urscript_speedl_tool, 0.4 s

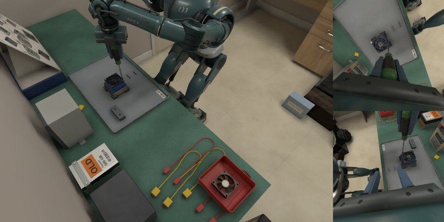R -243 548 845, 46 71 -54, -76 -1 -65, 48. L -209 556 672, -1 100 0, 100 1 -3, 29. Base. Camera 778, -1 82 58, 100 1 0

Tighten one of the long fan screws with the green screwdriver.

speedl(in_tool([0.000, 0.000, 0.000, 0.00, 0.00, 0.00]), a=5) # right
rq_move(143) # right
speedl(in_tool([0.000, -0.003, -0.013, 0.00, 0.01, 1.38]), a=5) # left
rq_move(254) # left
set_base([0.000, 0.000, 0.000])
